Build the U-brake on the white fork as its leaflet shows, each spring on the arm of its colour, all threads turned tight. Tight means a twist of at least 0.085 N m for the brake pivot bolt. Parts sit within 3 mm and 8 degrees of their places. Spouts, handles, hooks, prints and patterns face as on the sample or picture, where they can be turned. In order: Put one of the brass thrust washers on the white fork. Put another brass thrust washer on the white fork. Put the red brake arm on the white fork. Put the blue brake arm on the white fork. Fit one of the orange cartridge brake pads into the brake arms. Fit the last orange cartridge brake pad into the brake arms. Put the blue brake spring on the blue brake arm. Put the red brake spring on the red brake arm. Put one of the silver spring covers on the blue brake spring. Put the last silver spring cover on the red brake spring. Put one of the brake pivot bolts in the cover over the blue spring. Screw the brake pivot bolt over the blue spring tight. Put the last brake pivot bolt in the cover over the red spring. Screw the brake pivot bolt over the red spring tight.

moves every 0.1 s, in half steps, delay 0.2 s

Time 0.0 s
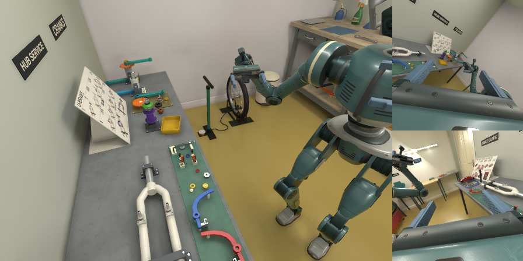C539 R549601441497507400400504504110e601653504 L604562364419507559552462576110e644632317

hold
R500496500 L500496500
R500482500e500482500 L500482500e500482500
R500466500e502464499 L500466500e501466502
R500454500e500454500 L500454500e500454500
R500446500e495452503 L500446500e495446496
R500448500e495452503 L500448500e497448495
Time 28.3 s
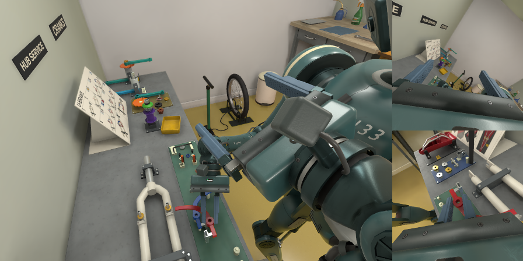C539 R497644325495560420400500506023e555640409 L512540313457507590582462542110e524610252

R405492556e444472505
R413498553
R426504545
R452510528
R478516514
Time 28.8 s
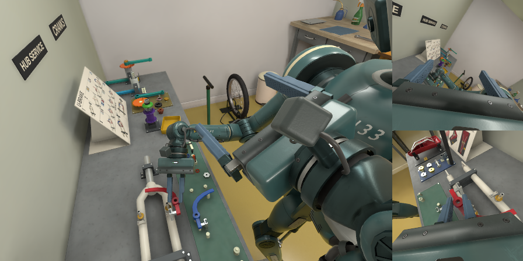C539 R473641339495560420400500506023e540633410 L512540313457507590582462542110e524610252

R493514504
R500508500
hold
hold
hold
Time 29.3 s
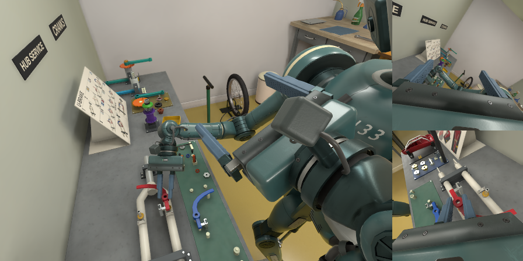C539 R468644342495560420400500506023e539632410 L512540313457507590582462542110e524610252

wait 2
R500508500
R500518500503498501500
R500524500
R500522500
R501522502
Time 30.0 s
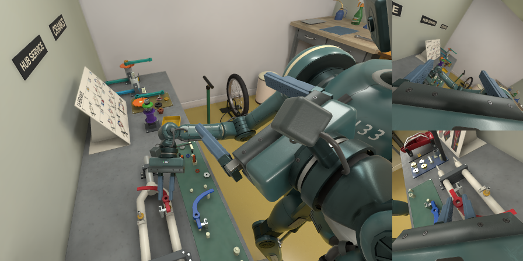C539 R468647342496561421400500505023e539632410 L512540313457507590582462542110e524610252

R501520502
R500524500
R500528500
R500524500
R500516500e506506491
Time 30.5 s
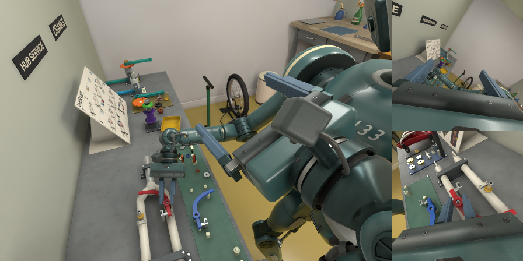C539 R468654342496561421400500506023e541634410 L512540313457507590582462542110e524610252

hold
R500502500
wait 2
R500500500500500500510
R500500500500500500507
hold
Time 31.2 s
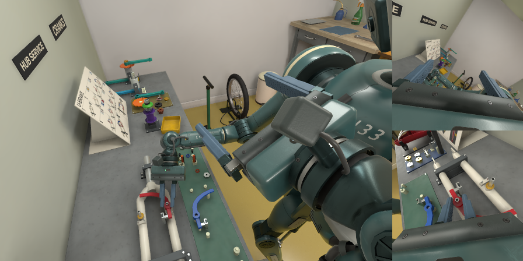C539 R468656342496561421400500506023e541634408 L512540313457507590582462542110e524610252

hold
hold
hold
R500486500
R504472500
R521454496497496499500
